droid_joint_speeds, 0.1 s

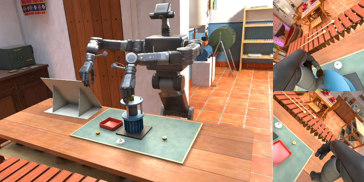R joints 110 62 -106 100 80 -57 34, 534 -308 1114, 0 0 -100, 99 15 0, 41, tips 15 19 124, 24 75 126, 6 75 125, -10 40 66, -22 39 59. L joints 91 7 -90 67 55 -80 76, 616 2 1071, 0 0 -100, -97 -24 0, 9, tips 15 -30 124, 15 -63 125, 7 -44 64, -10 -41 57, -21 -41 52. Torso joints 376. Base. Camera 1572 613 1519, -82 -47 -33, -47 88 -7

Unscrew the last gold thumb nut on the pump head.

[0.00, 0.00, 0.00, 0.00, 0.00, 0.00, 0.01, 0.57, 0.000, 0.000, 0.000, 0.000, 0.000, 0.000, 0.000, 0.000, 0.000, 0.000, 0.000, 0.000, 0.000, 0.000, 0.000, -0.01, -0.67, 0.03, -1.06, -0.08, -0.73, 0.83, 1.00, -0.006, 0.032, 0.001, -0.004, -0.039, 0.012, 0.000, 0.000, 0.000, 0.000, 0.000, 0.000, 0.000, 0.000, 0.000, 0.000, 0.000, 0.000, 0.00]
